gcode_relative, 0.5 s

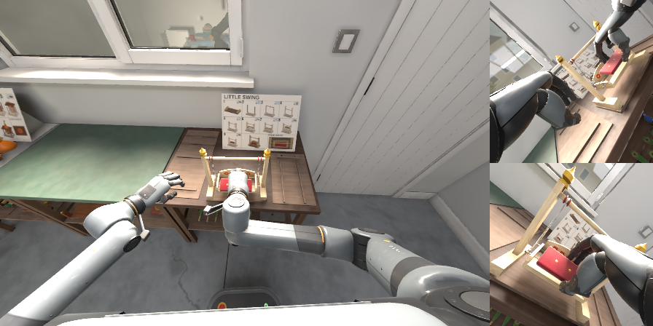R 506 17 875, 45 -4 -89, 89 -5 45, 48, tips 17 14 124, 26 78 125, 6 78 125, -13 42 57. L 476 237 902, 55 -21 -81, -64 52 -57, 26, tips 17 -26 123, 25 -68 125, 6 -68 125, -14 -68 121. Base. Camera 129 -3 1418, 67 -3 -74, -4 -100 0

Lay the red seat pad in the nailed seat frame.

T1 G91 G1 X10.2 Y-0.6 Z-4.8 A0.2 B-0.2 C-0.1 S33.1
T2 G91 G1 X0.0 Y0.0 Z0.0 A0.0 B0.0 C0.0 S26.4
